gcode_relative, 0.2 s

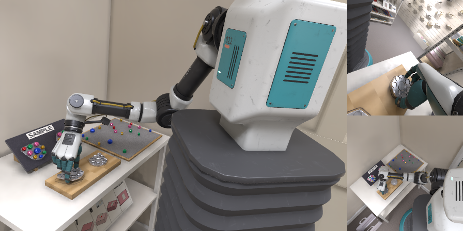R 409 -280 40, 0 0 -100, 24 97 0, 41, tips 15 8 125, 15 83 126, 6 44 67, -10 42 59, -22 41 54. Base. Camera 316 467 591, -27 -88 -38, -96 23 15

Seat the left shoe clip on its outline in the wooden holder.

G91 G1 X1.4 Y1.9 Z-2.7 A0.0 B0.0 C0.0 S25.7
